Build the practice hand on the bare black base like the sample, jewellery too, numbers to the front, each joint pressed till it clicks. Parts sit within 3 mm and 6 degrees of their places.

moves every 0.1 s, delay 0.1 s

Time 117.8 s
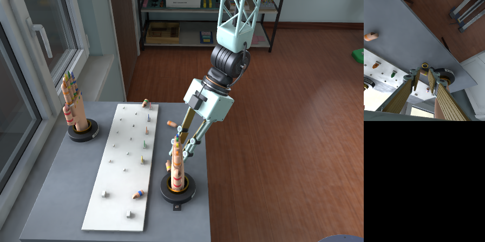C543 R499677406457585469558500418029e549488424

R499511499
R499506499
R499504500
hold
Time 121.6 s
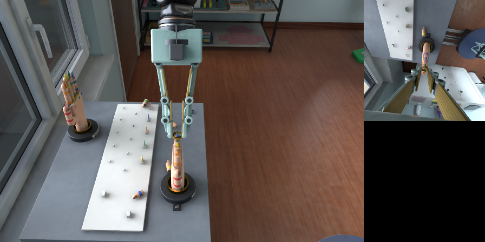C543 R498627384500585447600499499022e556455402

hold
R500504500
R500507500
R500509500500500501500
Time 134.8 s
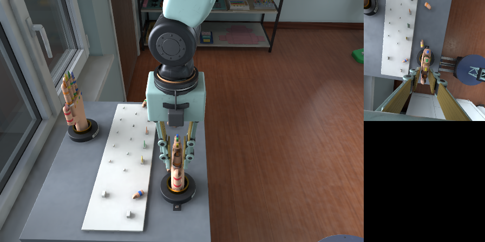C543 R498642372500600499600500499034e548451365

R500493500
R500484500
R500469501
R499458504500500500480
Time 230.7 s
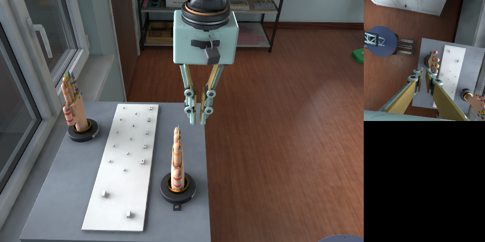C543 R513615384499600501400499501015e570427369

R543526516500500499539
R538526512
R529522508
R520517504
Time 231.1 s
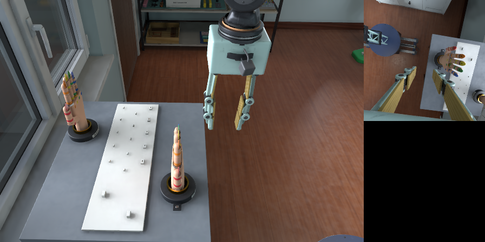C543 R531626390498600500400498501060e570429378

R512512501
R509509500
R506506500
hold
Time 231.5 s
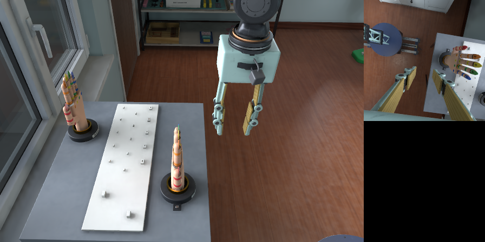C543 R536631391499600500400499501060e568432381

hold
hold
hold
hold
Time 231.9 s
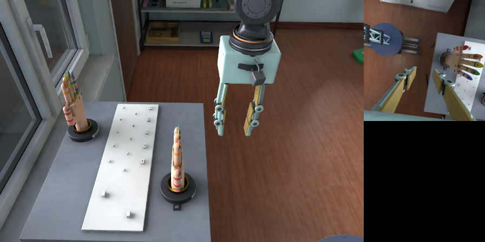C543 R537631391500600501400500501060e567433381

hold
hold
hold
hold
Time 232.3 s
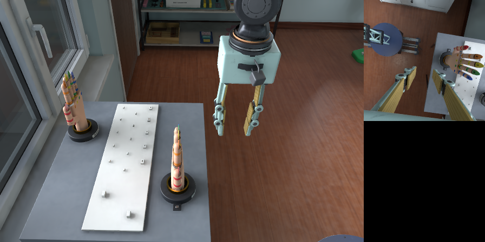C543 R536631391500600501400500501060e567433381

hold
hold
hold
hold
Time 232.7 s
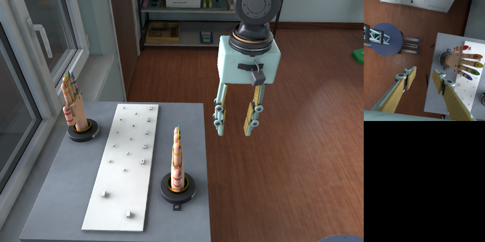C543 R536631391500600501400500501060e567433381

done
